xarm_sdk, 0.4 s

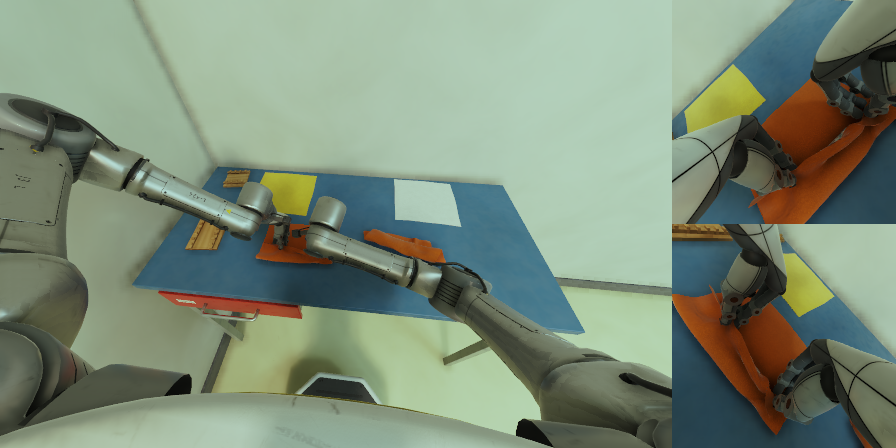R 534 95 161, -28 -9 -96, 91 29 -29, 0, tips 18 44 133, 25 59 135, 6 60 134, -11 56 132. L 548 240 163, -36 6 -93, -92 15 36, 0, tips 17 -42 136, 26 -55 136, 6 -57 136, -11 -52 132. Base. Head 6 50. Camera 133 10 796, 64 7 -77, 11 -99 0
right.set_servo_cartesian([534.1, 95.1, 160.7, -163.2, 0.2, 107.5])
right.set_gripper_position(0)
right.move_thumb(17.6, 44.2, 133.2)
right.move_index(24.6, 59.4, 134.9)
right.move_middle(6.3, 60.3, 134.5)
right.move_ring(-10.9, 55.9, 131.6)
left.set_servo_cartesian([547.8, 239.9, 162.8, 158.8, 0.0, -99.5])
left.set_gripper_position(0)
left.move_thumb(17.0, -42.0, 135.7)
left.move_index(25.9, -55.2, 136.1)
left.move_middle(6.2, -56.9, 136.1)
left.move_ring(-11.3, -51.7, 131.5)
base.move(0.0, 0.0, 0.0)
head.move(6.0, 50.1)

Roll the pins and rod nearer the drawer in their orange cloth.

right.set_servo_cartesian([538.3, 95.0, 156.3, -162.1, 0.3, 107.2])
right.move_thumb(18.7, 54.6, 129.1)
right.move_index(23.5, 53.1, 132.6)
right.move_middle(6.0, 57.7, 133.7)
right.move_ring(-11.0, 55.8, 131.6)
left.set_servo_cartesian([552.0, 240.7, 157.4, 157.7, 0.1, -99.5])
left.move_thumb(18.9, -61.5, 128.7)
left.move_index(22.7, -44.7, 132.6)
left.move_middle(6.3, -51.4, 133.6)
left.move_ring(-11.3, -51.9, 131.5)
head.move(6.1, 50.1)
